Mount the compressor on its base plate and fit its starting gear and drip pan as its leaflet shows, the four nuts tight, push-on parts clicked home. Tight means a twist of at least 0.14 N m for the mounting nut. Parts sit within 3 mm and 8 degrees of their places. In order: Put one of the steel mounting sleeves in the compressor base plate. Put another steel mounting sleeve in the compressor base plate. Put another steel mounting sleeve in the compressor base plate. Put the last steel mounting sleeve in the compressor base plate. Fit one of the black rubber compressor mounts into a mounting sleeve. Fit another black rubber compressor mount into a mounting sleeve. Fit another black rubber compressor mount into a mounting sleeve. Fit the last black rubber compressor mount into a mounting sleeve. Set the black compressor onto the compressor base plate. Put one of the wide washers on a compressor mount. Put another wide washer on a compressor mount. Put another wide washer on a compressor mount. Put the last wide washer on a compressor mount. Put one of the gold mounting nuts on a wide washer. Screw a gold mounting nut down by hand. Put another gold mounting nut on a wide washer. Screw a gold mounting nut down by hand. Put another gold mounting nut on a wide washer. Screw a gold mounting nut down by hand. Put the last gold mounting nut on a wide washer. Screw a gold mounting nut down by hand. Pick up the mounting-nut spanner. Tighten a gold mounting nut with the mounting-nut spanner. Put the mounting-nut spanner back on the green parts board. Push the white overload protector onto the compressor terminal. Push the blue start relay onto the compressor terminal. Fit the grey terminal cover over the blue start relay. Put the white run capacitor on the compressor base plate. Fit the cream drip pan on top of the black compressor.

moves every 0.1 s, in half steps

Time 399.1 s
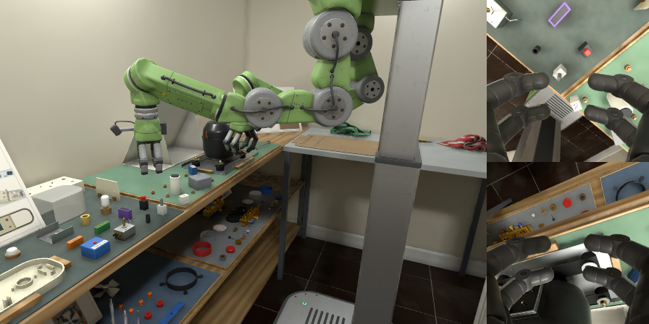C517 R500584551494599512430505429030t518477631i518523631m482523631r482477631e578544556 L438575468500600503465497594035t518526631i518475631m482474631r482525630e514529468

R550466592506404484500
R527476609504410485500e522478514
R514484614503418488500e499494513
R506490616501426488500e485500516
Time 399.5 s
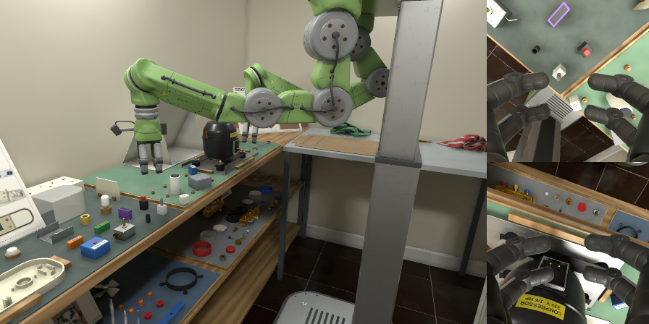C517 R509577573495599511497511401030t518477631i518523631m482523631r482477631e585539559 L438576468500600503465497594035t518526631i518475631m482474631r482525630e514530468

R502492617502432490500e474498520
R505496618501438493500e473496523
R511502618501444493500e477492528
R516508618501450493500e477490532
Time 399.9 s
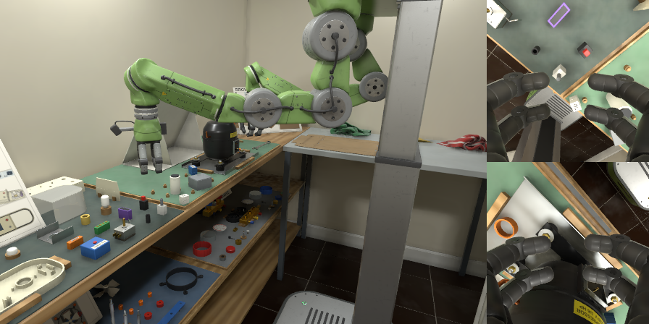C517 R509576598496600509542509410030t518477631i518523631m482523631r482477631e580538564 L438575468500600503465497594035t518526631i518475631m482474631r482525630e514530468

R520512618500454496500
R526516616498460496500
R529518614498464496500
R530522611501468497500
